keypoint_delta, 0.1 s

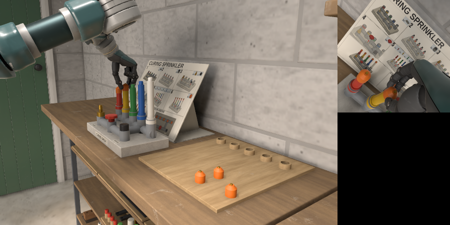R -165 138 1036, 2 100 3, 75 -4 67, 16, tips 15 33 123, 24 64 125, 6 64 124, -10 43 56, -22 41 51. Base. Camera 322, 0 23 97, 100 0 0

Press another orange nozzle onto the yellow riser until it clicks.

R500501501511499508489501489t503524490i498488496m500487495r500500500l500500500 B500500500
